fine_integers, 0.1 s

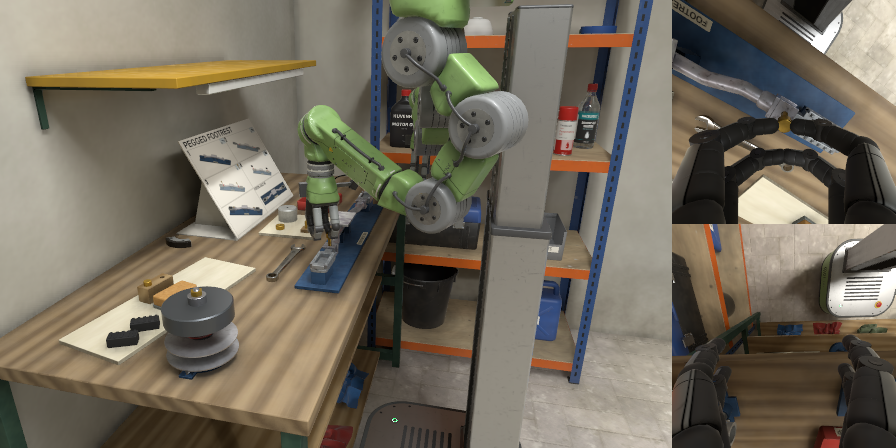R 137 -518 83, 0 0 -100, 0 100 0, 126, tips 18 -74 147, 18 74 147, -18 74 147, -18 -74 147. L 301 94 84, 0 0 -100, -50 87 0, 10, tips 18 13 130, 18 -13 130, -18 -5 130, -18 6 130. Base. Camera 4 1104 505, 24 -91 -35, -97 -25 -1
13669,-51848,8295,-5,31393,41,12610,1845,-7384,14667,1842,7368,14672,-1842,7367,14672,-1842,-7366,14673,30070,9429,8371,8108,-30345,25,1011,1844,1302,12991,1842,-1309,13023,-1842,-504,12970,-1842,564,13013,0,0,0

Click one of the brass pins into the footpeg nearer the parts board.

13675,-51829,8304,-4,31391,34,12610,1845,-7381,14669,1842,7362,14674,-1842,7362,14674,-1842,-7362,14674,30057,9497,7755,8107,-30345,15,0,1844,608,12585,1842,-135,12396,-1842,640,12295,-1842,-606,12326,3,11,1
